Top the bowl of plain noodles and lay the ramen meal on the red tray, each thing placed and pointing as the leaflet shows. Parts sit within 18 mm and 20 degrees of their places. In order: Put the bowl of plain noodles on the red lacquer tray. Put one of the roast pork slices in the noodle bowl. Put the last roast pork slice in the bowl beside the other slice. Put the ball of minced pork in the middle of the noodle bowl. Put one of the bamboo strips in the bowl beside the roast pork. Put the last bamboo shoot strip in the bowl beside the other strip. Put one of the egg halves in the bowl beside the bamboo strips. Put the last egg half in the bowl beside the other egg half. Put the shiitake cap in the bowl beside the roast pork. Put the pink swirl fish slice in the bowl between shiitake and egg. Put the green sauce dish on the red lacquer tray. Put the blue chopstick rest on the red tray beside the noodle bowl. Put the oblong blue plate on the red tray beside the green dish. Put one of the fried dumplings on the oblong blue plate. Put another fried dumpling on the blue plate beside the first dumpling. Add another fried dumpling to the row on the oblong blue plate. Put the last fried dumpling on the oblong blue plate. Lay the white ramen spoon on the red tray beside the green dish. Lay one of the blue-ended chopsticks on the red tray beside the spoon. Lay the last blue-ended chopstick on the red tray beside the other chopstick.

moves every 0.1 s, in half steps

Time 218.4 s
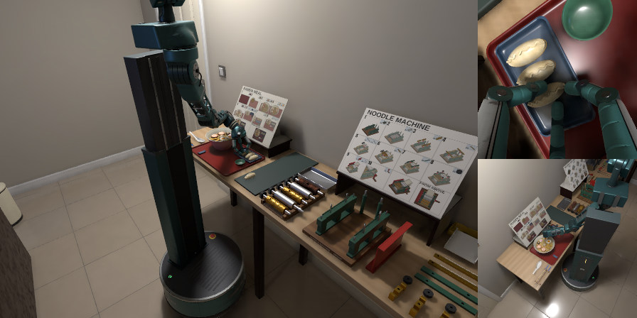C530 R500702618520594473411529535029t500475652i518510652m480512652e457630580

Rt500495500i507504500m495503500
Rt500497500i507504500m495503500
Rt500498501
hold
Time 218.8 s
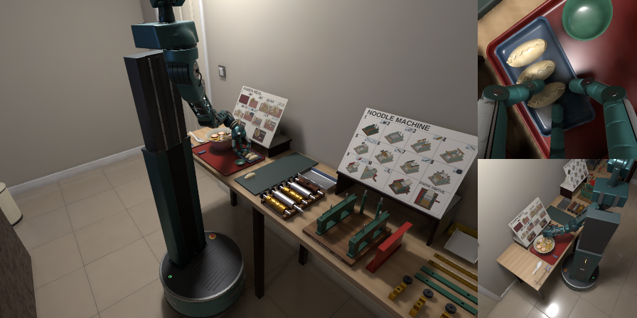C530 R500702618520594473411529535041t500471652i525514652m475515652e457630580

hold
hold
R508480499500498500500i502501501
R515460495503494501500t500497500i504502501m498501500
R520462478506482506500t500495500i505503500m496502500
